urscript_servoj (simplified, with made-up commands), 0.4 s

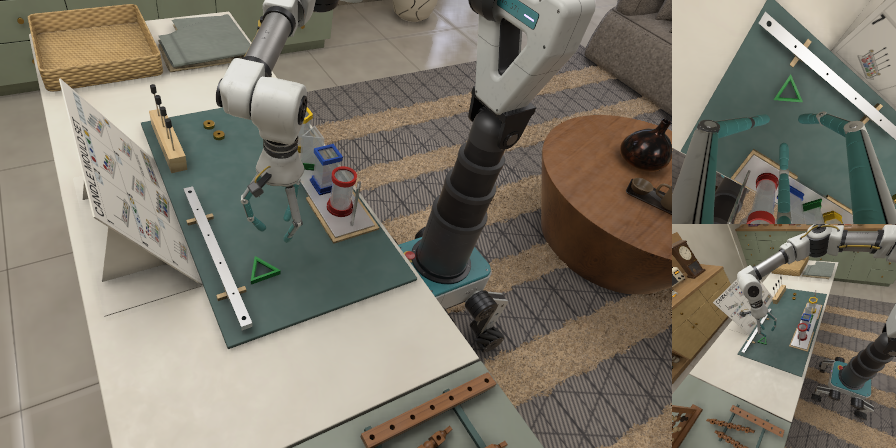R joints 95 4 -106 56 -79 79 -47, 616 87 899, -1 -1 -100, 12 -99 0, 51, tips 0 -32 200, 27 16 200, -27 16 200. Torso joints 353. Base. Camera 893 729 1664, -37 -58 -73, -89 44 10
servoj([1.6551, 0.0749, -1.8502, 0.9765, -1.3750, 1.3800, -0.8180])
rq_move(181)
set_thumb([0.000, -0.032, 0.200])
set_index([0.027, 0.016, 0.200])
set_middle([-0.027, 0.016, 0.200])
set_torso([0.353])
set_base([0.000, 0.000, 0.0000])

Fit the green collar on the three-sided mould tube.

servoj([1.5144, -0.0749, -1.8704, 0.6297, -1.3902, 1.3147, -0.9223])
set_index([0.028, 0.016, 0.200])
set_base([0.000, 0.000, -0.0001])
